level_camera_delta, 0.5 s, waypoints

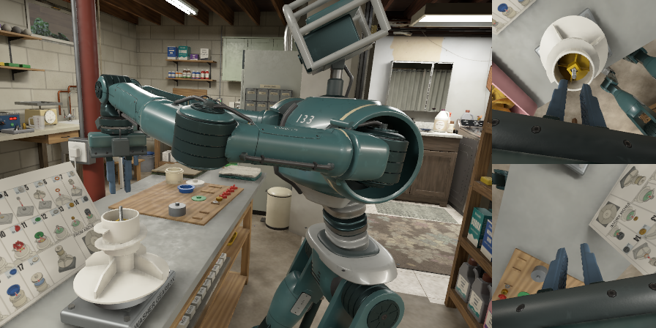R -334 220 918, 0 100 0, -87 0 -49, 20. L -268 220 668, 0 100 0, 87 0 50, 20. Base. Camera 507, 1 22 97, 100 -5 0

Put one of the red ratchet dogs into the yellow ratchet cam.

R500500500 L500500500 B502490484
